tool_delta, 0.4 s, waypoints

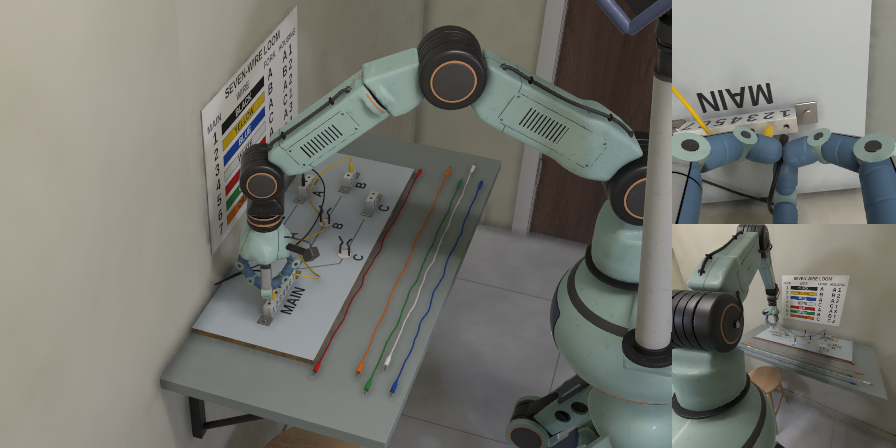R -100 1187 1354, 1 100 0, -85 1 -53, 2, tips 0 -10 132, 7 4 131, -8 6 133. Base. Camera 1254, 1 61 79, 100 -2 0

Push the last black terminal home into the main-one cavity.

R502503511500500500498t500505497i496498497m506495495
